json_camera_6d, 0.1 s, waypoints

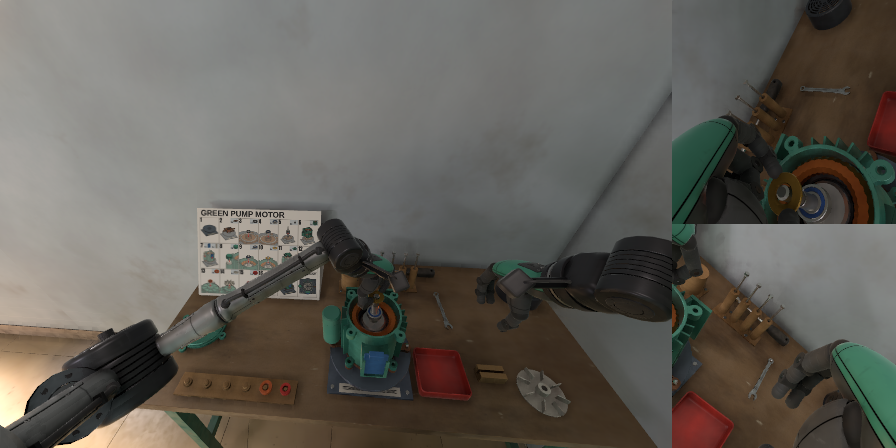R 280 152 436, 1 82 57, -2 -57 82, 39, tips 15 20 124, 24 74 126, 6 73 125, -10 40 66, -21 39 59. L 86 164 542, -1 85 52, -70 37 -62, 16, tips 16 -25 107, 17 -68 108, 6 -45 64, -10 -42 58, -22 -41 52. Base. Camera 692, 0 -82 -57
{"right": {"position": [0.280, 0.152, 0.436], "rotation": [-1.000, 0.022, -0.010, -0.021, -0.571, 0.821], "gripper": 0.039, "thumb": [0.015, 0.020, 0.124], "index": [0.024, 0.074, 0.126], "middle": [0.006, 0.073, 0.125], "ring": [-0.010, 0.040, 0.066], "little": [-0.021, 0.039, 0.059]}, "left": {"position": [0.086, 0.164, 0.542], "rotation": [0.718, 0.368, -0.590, -0.696, 0.366, -0.618], "gripper": 0.016, "thumb": [0.016, -0.025, 0.107], "index": [0.017, -0.068, 0.108], "middle": [0.006, -0.045, 0.064], "ring": [-0.010, -0.042, 0.058], "little": [-0.022, -0.041, 0.052]}, "base": [0.000, 0.000, 0.000]}

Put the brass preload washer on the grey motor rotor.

{"right": {"position": [0.280, 0.153, 0.436], "rotation": [-1.000, 0.022, -0.010, -0.021, -0.571, 0.821], "gripper": 0.039, "thumb": [0.015, 0.020, 0.124], "index": [0.024, 0.073, 0.126], "middle": [0.006, 0.073, 0.125], "ring": [-0.010, 0.040, 0.065], "little": [-0.021, 0.039, 0.059]}, "left": {"position": [0.086, 0.171, 0.547], "rotation": [0.719, 0.368, -0.590, -0.695, 0.367, -0.618], "gripper": 0.002, "thumb": [0.017, -0.027, 0.105], "index": [0.017, -0.064, 0.107], "middle": [0.006, -0.045, 0.064], "ring": [-0.010, -0.041, 0.058], "little": [-0.021, -0.040, 0.053]}, "base": [0.000, 0.000, 0.001]}
